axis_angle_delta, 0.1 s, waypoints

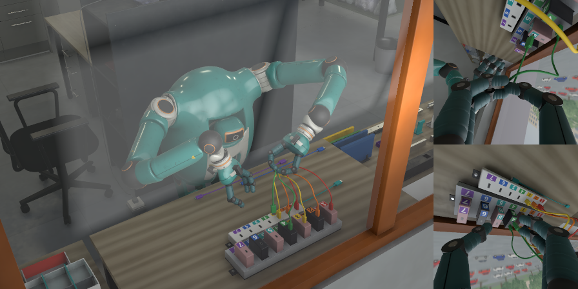R 512 -186 201, 23 37 -90, -48 85 23, 46, tips 0 -32 146, 12 31 147, -12 31 147. L 524 -79 261, 8 -83 -55, 94 25 -24, 0, tips 0 7 129, 12 -4 130, -12 -2 130. Base. Camera 1536 -898 1233, -71 43 -55, 54 84 -4

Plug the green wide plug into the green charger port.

right position: -0.2 -0.4 0.2; rotation: -0.48 -0.26 0.84 1.0; thumb: 0.0 0.0 0.0; index: 0.0 0.0 0.0; middle: 0.0 0.0 0.0
left position: -0.2 -0.3 -0.1; rotation: -0.35 0.75 0.57 3.5; gripper: 0.0; thumb: 0.0 -1.2 -0.8; index: 0.0 0.9 -0.6; middle: 0.0 0.9 -0.6
base: 0.0 0.0 0.0
